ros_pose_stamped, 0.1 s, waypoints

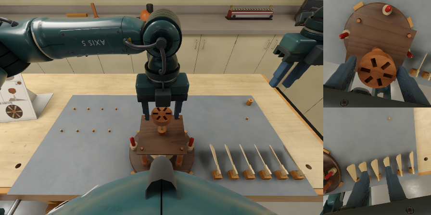R 420 -333 291, 0 1 -100, 0 -100 -1, 28. L 353 -1 231, 0 0 -100, 5 -100 0, 70. Base. Head 0 47. Camera 109 0 523, 68 0 -73, 0 -100 0
right_pose: {position: {x: 0.4200, y: -0.3328, z: 0.2915}, orientation: {x: -1.000, y: 0.001, z: 0.000, w: 0.003}}
right_gripper: {position: 0.0278}
left_pose: {position: {x: 0.3528, y: -0.0010, z: 0.2314}, orientation: {x: -1.000, y: -0.023, z: 0.001, w: 0.002}}
left_gripper: {position: 0.0698}
base: {forward: 0.0000, left: 0.0000, turn_left: 0.000}
head: {pan: -0.001, tilt: 0.821}

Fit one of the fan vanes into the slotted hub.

right_pose: {position: {x: 0.4180, y: -0.3308, z: 0.3015}, orientation: {x: -1.000, y: 0.001, z: -0.003, w: 0.001}}
left_pose: {position: {x: 0.3528, y: -0.0010, z: 0.2414}, orientation: {x: -1.000, y: -0.027, z: -0.003, w: 0.002}}
base: {forward: -0.0002, left: 0.0000, turn_left: 0.000}
head: {pan: 0.005, tilt: 0.820}
